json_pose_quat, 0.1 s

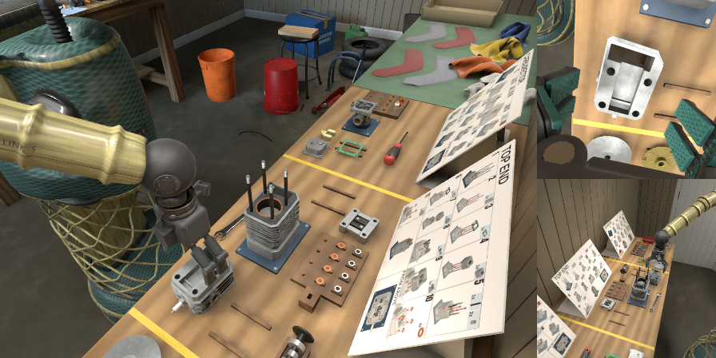R 592 -367 110, 0 0 -100, 94 -34 0, 107. Base. Camera 877 -678 655, -27 70 -66, 94 33 -4
{"arm": {"position": [0.592, -0.367, 0.110], "rotation": [0.000, -0.819, -0.574, 0.001], "gripper": 0.107}, "base": [0.000, 0.000, 0.000]}

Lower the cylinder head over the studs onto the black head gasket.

{"arm": {"position": [0.592, -0.367, 0.107]}}
